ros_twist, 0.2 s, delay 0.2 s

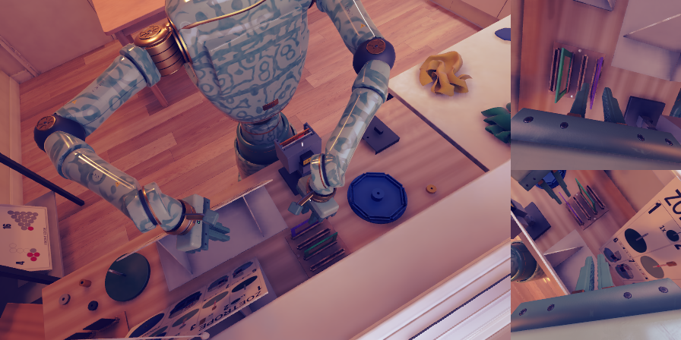R 516 -314 989, 17 38 -91, 91 -41 0, 8. L 536 -94 863, 0 -24 -97, -100 0 0, 24. Base. Camera 777 -241 1609, -52 10 -85, 45 88 -17

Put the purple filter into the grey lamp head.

right_twist: {linear: {x: 0.000, y: 0.000, z: 0.000}, angular: {x: 0.00, y: 0.00, z: 0.00}}
right_gripper: {position: 0.009}
left_twist: {linear: {x: -0.001, y: -0.013, z: -0.054}, angular: {x: 0.00, y: 0.00, z: 0.00}}
left_gripper: {position: 0.024}
cmd_vel: {linear: {x: 0.000, y: 0.000}, angular: {z: 0.00}}
